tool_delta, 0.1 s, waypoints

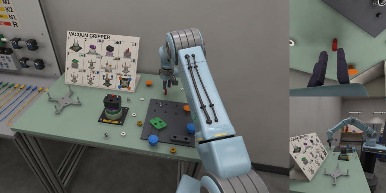R 120 593 830, 0 100 1, -83 0 -56, 21. Base. Camera 651, 1 62 78, 100 -2 0

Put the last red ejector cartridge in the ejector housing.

R500500510499501499500 B500500500
